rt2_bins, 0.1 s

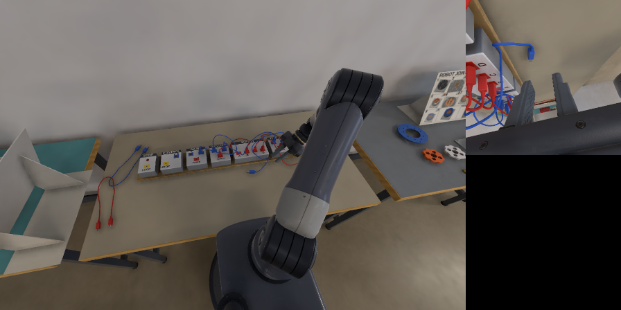R 428 -136 120, -14 69 -71, -98 -20 0, 26. Base. Head -10 54. Camera 13 140 770, 58 -10 -81, -18 -98 0

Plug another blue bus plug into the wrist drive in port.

0 127 130 121 137 129 118 195 128 128 128 128 128
